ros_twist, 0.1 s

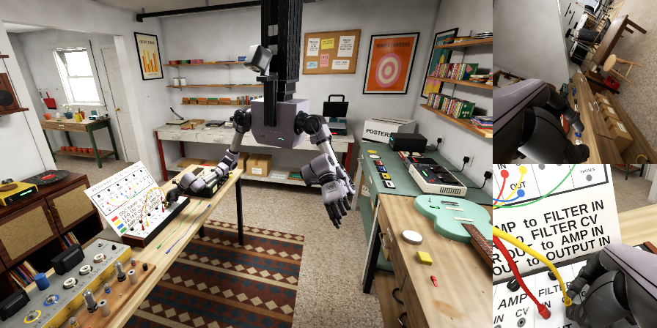R 488 -506 891, 65 4 -76, -19 -96 -21, 0, tips 11 38 124, 21 53 125, 5 45 63, -12 43 56, -28 40 51. L 487 497 1169, 12 50 -86, -93 -24 -27, 7, tips 15 -31 124, 22 -62 126, 5 -44 74, -11 -40 66, -27 -38 60. Base. Camera 1214 646 1678, -74 -55 -38, -58 81 -3

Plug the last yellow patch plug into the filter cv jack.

right_twist: {linear: {x: -0.005, y: 0.002, z: 0.006}, angular: {x: 0.00, y: 0.00, z: 0.00}}
right_gripper: {position: 0.000}
right_thumb: {thumb_x: -0.001, thumb_y: -0.034, thumb_z: 0.022}
right_index: {index_x: 0.005, index_y: 0.021, index_z: 0.025}
right_middle: {middle_x: 0.000, middle_y: 0.000, middle_z: 0.000}
right_ring: {ring_x: 0.000, ring_y: 0.000, ring_z: 0.000}
right_little: {little_x: 0.000, little_y: 0.000, little_z: 0.000}
left_twist: {linear: {x: 0.000, y: 0.000, z: 0.000}, angular: {x: 0.00, y: 0.00, z: 0.00}}
left_gripper: {position: 0.006}
left_thumb: {thumb_x: 0.000, thumb_y: 0.000, thumb_z: 0.000}
left_index: {index_x: 0.000, index_y: 0.000, index_z: 0.000}
left_middle: {middle_x: 0.000, middle_y: 0.000, middle_z: 0.000}
left_ring: {ring_x: 0.000, ring_y: 0.000, ring_z: 0.000}
left_little: {little_x: 0.000, little_y: 0.000, little_z: 0.000}
cmd_vel: {linear: {x: 0.000, y: 0.000}, angular: {z: 0.00}}
